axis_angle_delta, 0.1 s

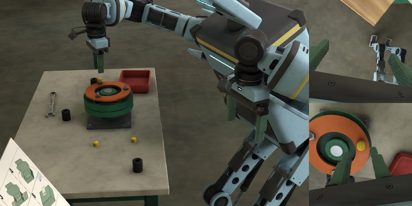R 508 -309 185, 0 -1 -100, 1 -100 1, 36. L 362 393 250, 0 0 -100, 0 -100 0, 110. Base. Camera 993 1224 817, -38 -82 -44, -90 43 -2

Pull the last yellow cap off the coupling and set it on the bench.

right position: 0.0 0.0 -0.4; rotation: -0.80 0.55 -0.22 0.1
left position: 0.0 0.0 0.0
base: 0.0 0.0 0.0
